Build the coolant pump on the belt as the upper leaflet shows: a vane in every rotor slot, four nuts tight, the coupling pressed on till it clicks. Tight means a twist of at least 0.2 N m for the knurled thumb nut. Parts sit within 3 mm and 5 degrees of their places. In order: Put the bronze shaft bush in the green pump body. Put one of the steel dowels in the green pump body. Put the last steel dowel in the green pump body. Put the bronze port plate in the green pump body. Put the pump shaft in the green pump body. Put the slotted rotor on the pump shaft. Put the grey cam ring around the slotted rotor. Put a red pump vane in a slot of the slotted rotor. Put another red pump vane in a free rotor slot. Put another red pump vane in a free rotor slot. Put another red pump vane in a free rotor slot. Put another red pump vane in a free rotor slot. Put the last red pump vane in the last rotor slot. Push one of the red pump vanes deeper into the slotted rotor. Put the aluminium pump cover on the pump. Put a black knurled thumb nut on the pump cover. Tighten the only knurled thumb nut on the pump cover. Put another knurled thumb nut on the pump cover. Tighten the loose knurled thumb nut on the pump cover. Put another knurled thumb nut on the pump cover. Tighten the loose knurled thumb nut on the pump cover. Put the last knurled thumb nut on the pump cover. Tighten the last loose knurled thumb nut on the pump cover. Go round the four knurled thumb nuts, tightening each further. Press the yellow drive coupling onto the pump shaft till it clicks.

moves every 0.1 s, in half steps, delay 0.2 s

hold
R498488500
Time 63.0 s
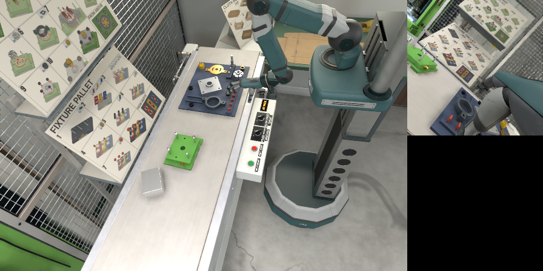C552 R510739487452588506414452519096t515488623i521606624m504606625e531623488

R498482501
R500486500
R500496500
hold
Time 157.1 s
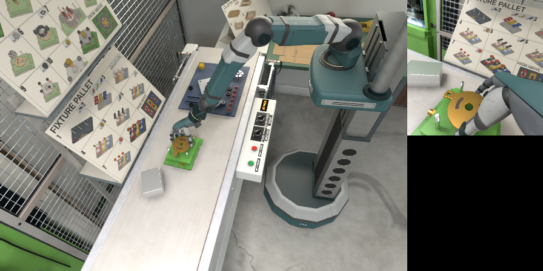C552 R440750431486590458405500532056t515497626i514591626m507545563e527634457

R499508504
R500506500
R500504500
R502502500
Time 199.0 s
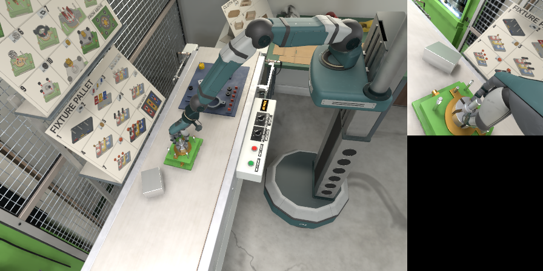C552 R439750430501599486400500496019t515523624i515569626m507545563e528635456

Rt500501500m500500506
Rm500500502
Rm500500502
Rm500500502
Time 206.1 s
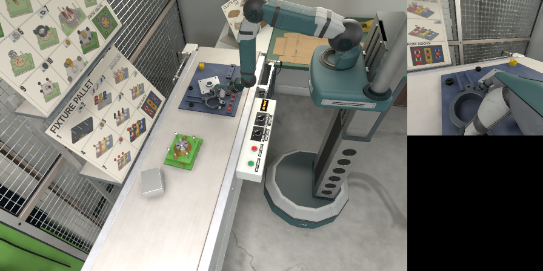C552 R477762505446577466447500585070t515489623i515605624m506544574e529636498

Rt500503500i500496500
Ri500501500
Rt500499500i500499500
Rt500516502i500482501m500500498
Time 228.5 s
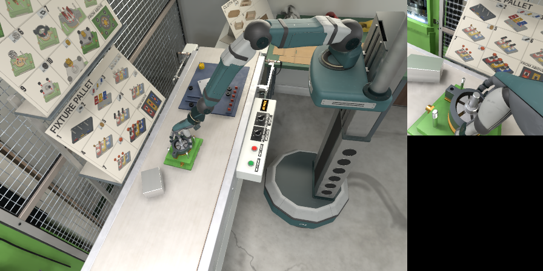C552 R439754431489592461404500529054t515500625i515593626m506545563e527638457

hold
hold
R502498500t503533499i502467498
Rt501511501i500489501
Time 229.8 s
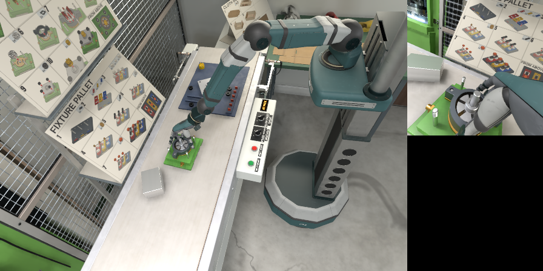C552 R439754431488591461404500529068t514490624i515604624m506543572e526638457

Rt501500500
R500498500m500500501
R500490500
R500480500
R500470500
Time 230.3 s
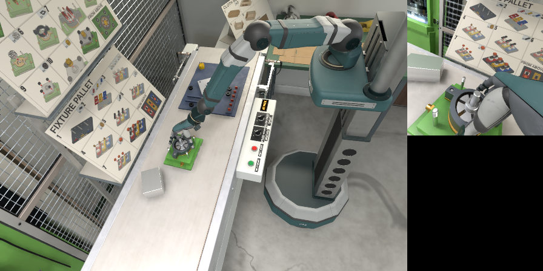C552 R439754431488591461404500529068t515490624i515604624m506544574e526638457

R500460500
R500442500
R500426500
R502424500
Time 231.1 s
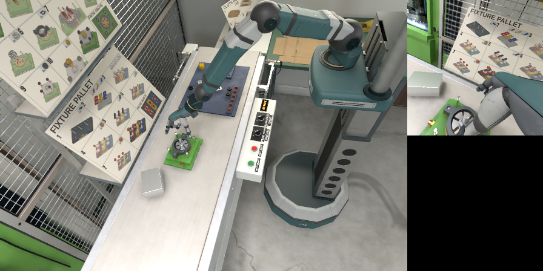C552 R439732431488591461404500529068t515490624i515603624m506543574e532621458

R500500500
R506498501502498500500t500508501i500495501
R523492505504494499500t500514501i500488501
R545484510509490496500t500513500i500487500
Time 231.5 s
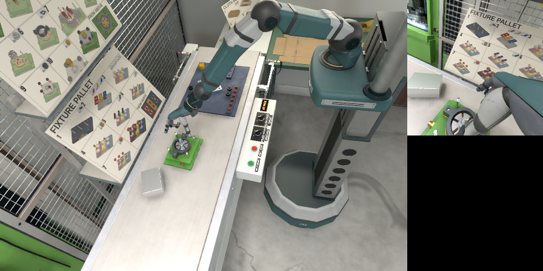C552 R439732431488591461404500529068t515490624i515603624m506543574e532621458

R572476517515484495500t500510500i500489500
R592470519519478496500t500510500i500489500
R604468522522474495500t500514500i500487500
R606466523524472495500i500489500
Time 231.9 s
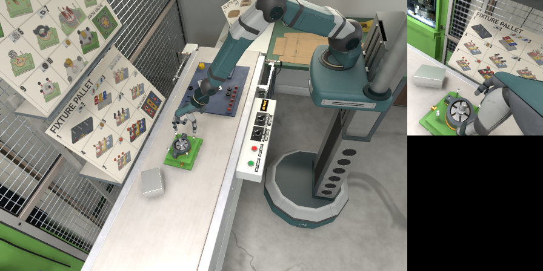C552 R453728435494595470402499518043t515507625i515586626m506543574e539610460

R606468523523472497500t500510500i500488500
R604468520523470497500t500509500i500488500
R604468520523470497500t500509500i500487500
R600470519523470499500t500510500i500494500
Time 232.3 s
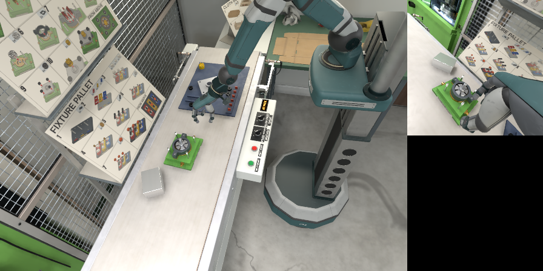C552 R475721440499599486400499498022t515520625i515571626m506543574e550596462

R587476516518474500500t500504500i500495500
R565482511514480501500t500505500
R534490506t500503499i501495499
R512498501502496499500t501511497i502489497m500500498
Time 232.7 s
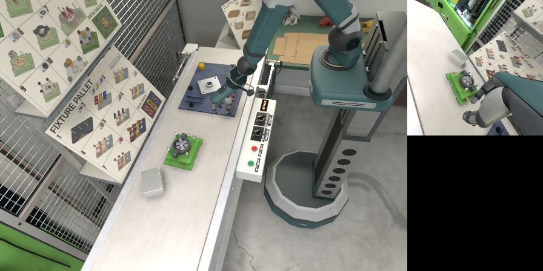C552 R492716444499600499402499480010t515528625i515563626m506544574e562587464

Rt500502500i500500499m499500500
Ri499503501
Rm500500501
hold
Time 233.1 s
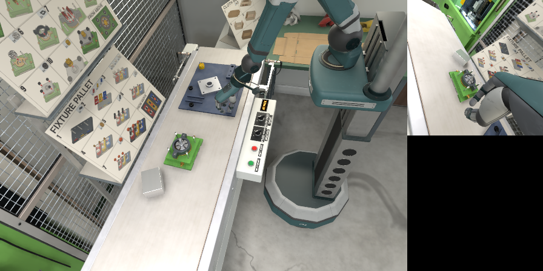C552 R494716445500600500402500478003t516533624i516559624m506544574e563586464

B496500500
B484500500
R502498500 B471500500
B467500500
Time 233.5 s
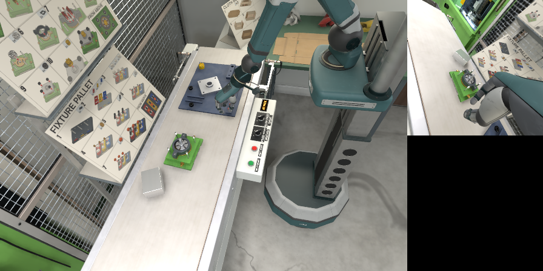C552 R495716444500600500402500478006t515532625i515562626m506544574e565586463

B475500500
B489500501
B498500505
B501500512
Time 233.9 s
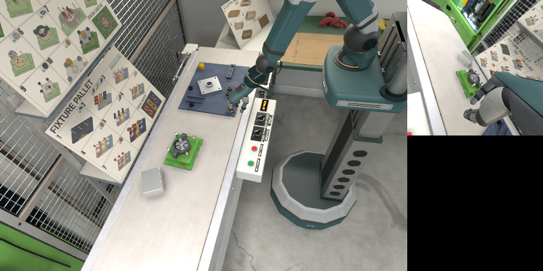C552 R507715442499600500402500478006t515532625i515562626m506544574e575586461

B500500520
B500500528
R500500498 B500500535
B500500541
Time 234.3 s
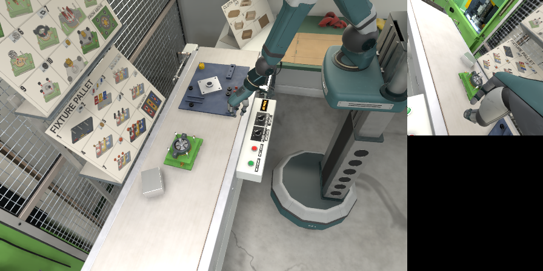C552 R508716435500600500404500473006t515532625i515562626m506544574e575586458

B500500548
B500500554
B500500560
R500500500 B500500565
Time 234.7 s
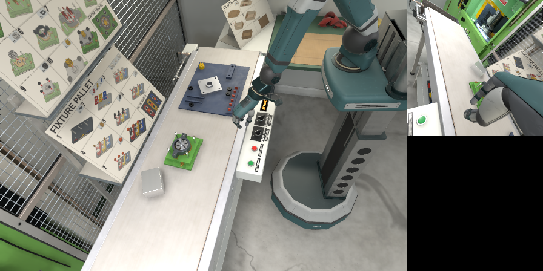C552 R512716421500600500407500462006t515532625i515562626m506544574e576586452

B500500570
B500500574
B500500578
B500500582
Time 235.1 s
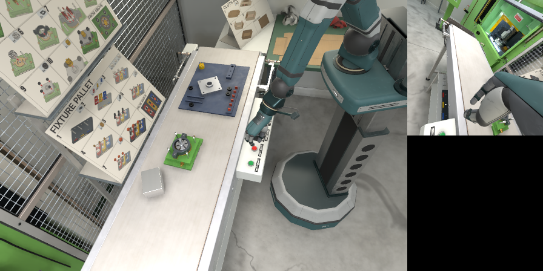C552 R523716398500600500416500446006t515532625i515562626m506544574e580586442

B500500585
B500500586
R502498499 B500500587
B500500588
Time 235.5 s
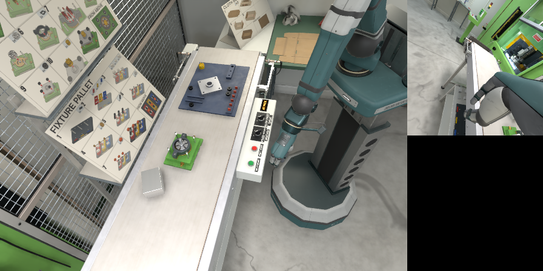C552 R543716374500600500431500427006t515532625i515562626m506544574e588586430

R500500500 B500500589
B500500589
R500500500 B500500587
B500500585
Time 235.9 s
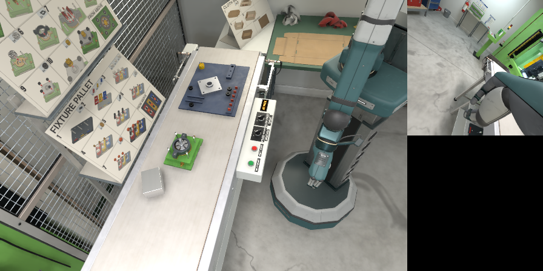C552 R573716352500600500455500411006t515532625i515562626m506544574e602586417

B500500582
B500500580
B500500577
B500500572
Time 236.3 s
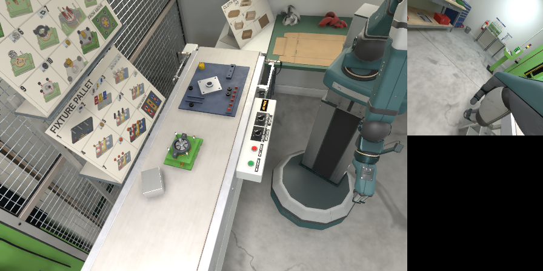C552 R603716341500600500477500403006t515532625i515562626m506544574e615586411

B500500567
B500500562
B500500557
R498500500 B500500550
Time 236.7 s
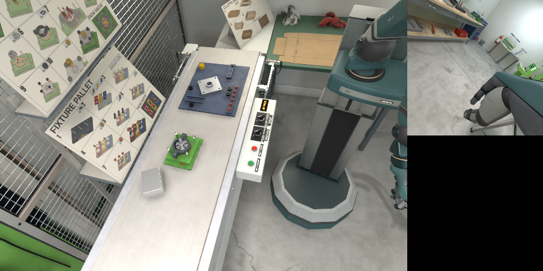C552 R628716337500600500497500400006t515532625i515562626m506544574e627586408

B500500544
B500500536
B500500530
R500500502 B500500523
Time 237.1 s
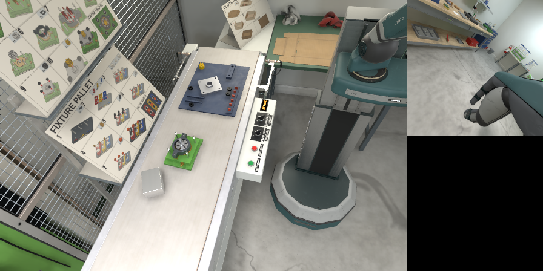C552 R644716337500600500509500400006t515532625i515562626m506544574e633586408

B500500516
R498500500 B500500508
B502500502
B509500500
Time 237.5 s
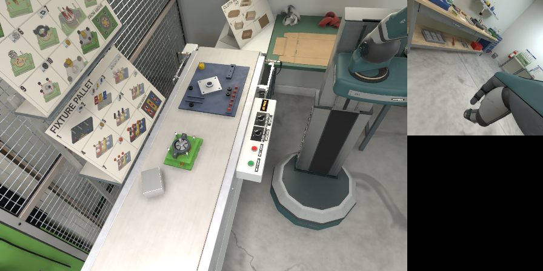C552 R652716338500600500515500401006t515532625i515562626m506544574e637586408

B518500499
B527500499
B536500499
B544500500
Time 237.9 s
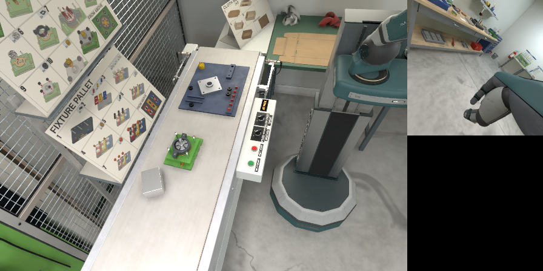C552 R650716334500600500515500401006t515532625i515562626m506544574e636586404

B551500500
B557500500
B563500500
B567500499
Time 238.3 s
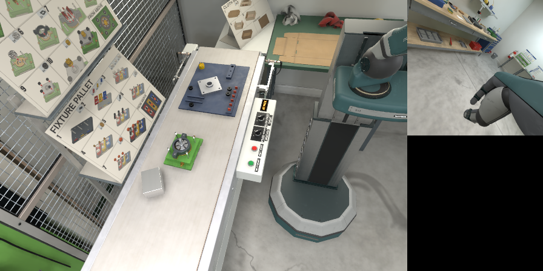C552 R644716312500600500515500401006t515532625i515562626m506544574e630586382

B571500499
B573500499
B574500500
B574500500
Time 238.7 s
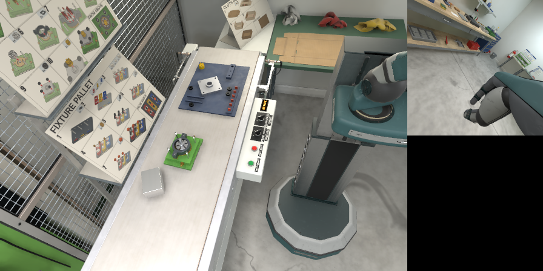C552 R636716284500600500515500401006t515532625i515562626m506544574e622586354

B571500500
B569500499
B565500499
B560500500
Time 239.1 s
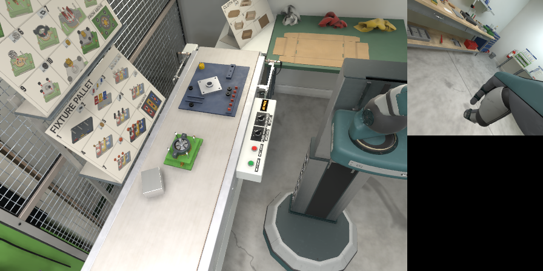C552 R628716259500600500515500401006t515532625i515562626m506544574e615586332

B555500500
B548500500
B540500500
B532500500
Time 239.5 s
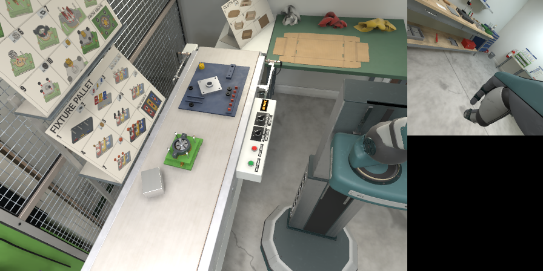C552 R620716233500600500515500401006t515532625i515562626m506544574e606586303

B523500500
B514500500
B505500499
B500500494
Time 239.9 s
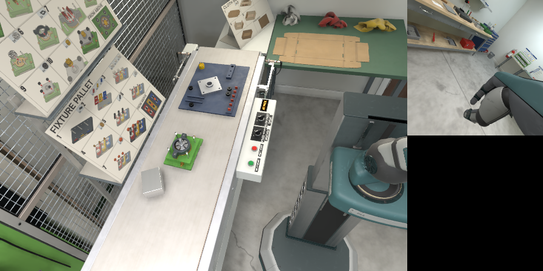C552 R618716223500600500515500401006t515532625i515562626m506544574e603586293

B499500486
B500500476
R497500497 B500500467
R496500499 B500500458
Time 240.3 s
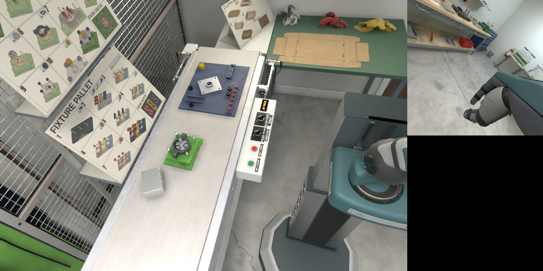C552 R613716223500600500511500401006t515532625i515562626m506544574e601586293

B500500450
B500500443
B500500436
R498500500 B500500429
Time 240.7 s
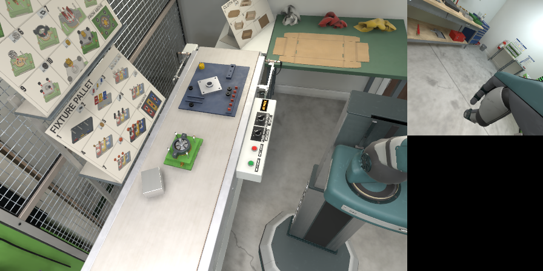C552 R595716222500600500497500400006t515532625i515562626m506544574e593586294

B500500424
B500500420
B500500418
B500500416
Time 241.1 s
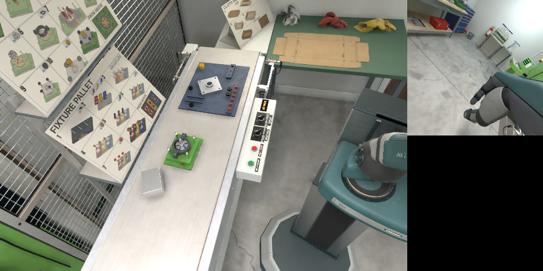C552 R570716226500600500479500402006t515532625i515562626m506544574e584586296

B500500414
R498500501500500500500 B500500413
R498500501 B500500415
B500500417
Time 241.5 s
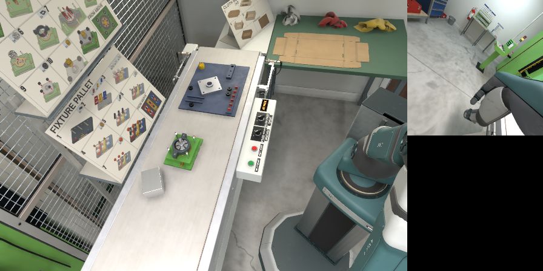C552 R540716237500600500456500410006t515532625i515562626m506544574e570586302

B500500419
B500500423
B500500428
R500500500 B500500434
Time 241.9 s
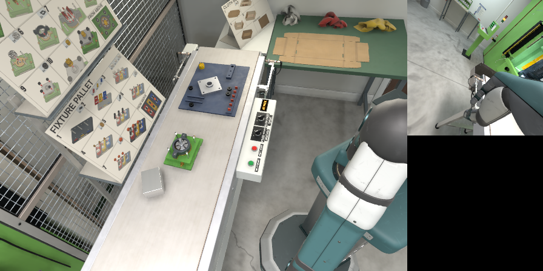C552 R512716257500600500434500425006t515532625i515562626m506544574e556586313

B500500441
B500500448
B500500456
B500500465
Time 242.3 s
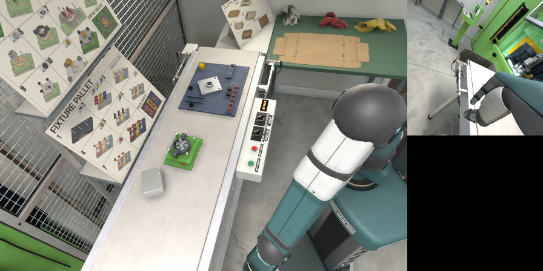C552 R496716274500600500422500438006t515532625i515562626m506544574e550586321

R502500500 B500500474
R502500499 B500500483
B501500492
B507500498
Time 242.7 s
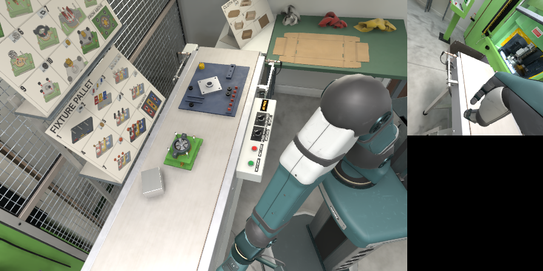C552 R491716283500600500417500444006t515532625i515562626m506544574e548586325

B518500500
B527500500
B526500500
B515500500
